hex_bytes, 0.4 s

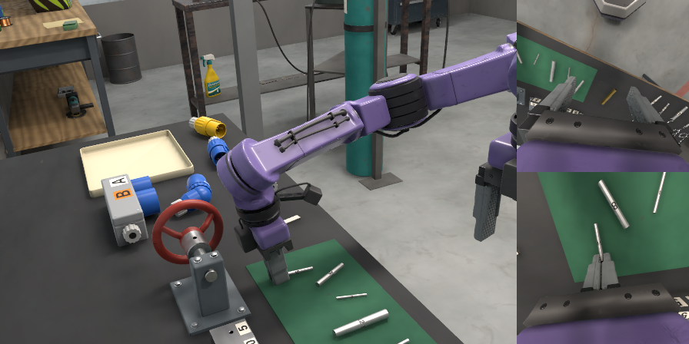R -13 555 725, 15 99 6, 37 0 -93, 6. L 270 363 491, 0 100 0, 58 0 -81, 94. Camera 573, -4 45 89, 100 8 0

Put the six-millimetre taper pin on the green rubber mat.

7FD7FF80480380A7FCC9C800800800800800800000
